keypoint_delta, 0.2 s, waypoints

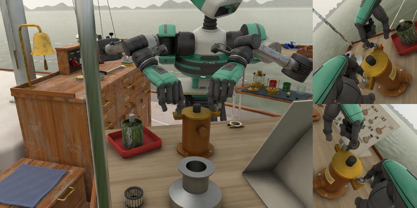R 41 284 727, 11 99 -10, 71 -15 -69, 25, tips 15 20 124, 14 77 126, 6 44 75, -10 40 66, -22 38 59. L 183 284 752, -11 99 -12, 68 16 71, 25, tips 15 -20 124, 14 -77 125, 7 -43 74, -10 -40 66, -22 -39 59. Base. Camera 1309, 0 35 94, 100 1 0

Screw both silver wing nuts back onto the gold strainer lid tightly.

R497500500504500497498501503t500500500i500496500m500500499r500500499l501500500 L499499503497500497502502503t500500500i502504500m500500500r500500500l500500500 B500500500
